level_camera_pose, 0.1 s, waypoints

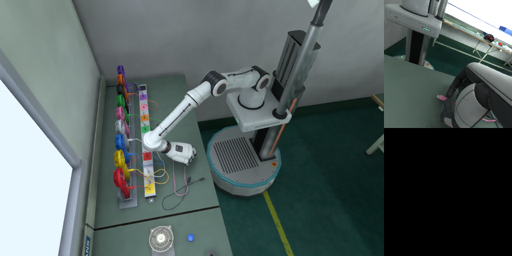R -47 1121 715, 7 98 20, 100 -6 -7, 0, tips 24 52 154, 26 80 156, 9 63 95, -14 59 85, -30 57 77. Base. Camera 1137, -1 77 64, 100 1 0
R488780429507598520600494493000t500500500i500500500m500500500r500500500l500500500 B500500500

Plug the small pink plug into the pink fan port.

R488780429507598521600495493000t500501499i500498499m500499502r500500501l501500500
